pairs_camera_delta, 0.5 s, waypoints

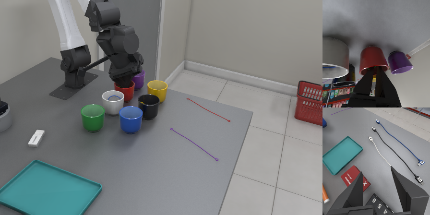R -282 204 480, 58 50 64, 47 44 -76, 75. L -115 -68 1066, 42 63 65, 8 -74 66, 9. Camera 569, 8 -84 -53

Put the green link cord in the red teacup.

L: position x=+1 y=-15 z=-10 rotation rx=-0.6 ry=-0.2 rz=-0.1
